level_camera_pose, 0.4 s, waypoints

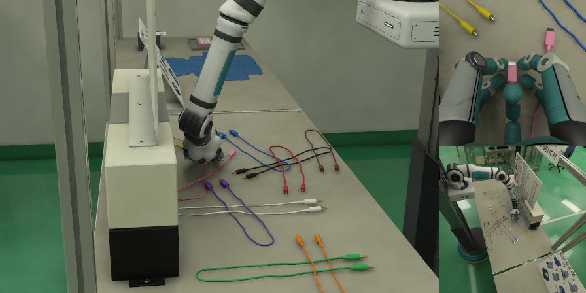R -36 692 1782, 9 65 75, 52 61 -60, 28, tips 0 -24 146, 23 -8 147, 12 16 147, 13 -17 94, -19 -7 147. Base. Camera 716, 0 35 94, 100 0 0
R491673696509565575552561440028t500500500i500500500m500500500r500500500l500500500 B500500500

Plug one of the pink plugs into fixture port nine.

R491676696509565575552561441029t500499500
